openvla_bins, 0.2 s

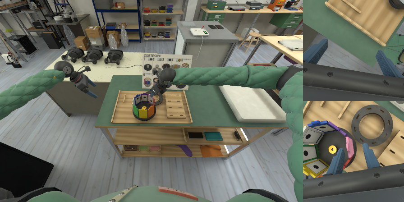R 18 -51 790, -32 36 87, 68 -55 48, 41. L -385 -71 796, 41 48 78, 37 70 -62, 110. Base. Head 0 48. Camera 744, 0 -66 -75

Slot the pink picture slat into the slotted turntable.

133 111 156 129 111 111 117 128 128 128 128 128 128 255 128 128 128 128 128
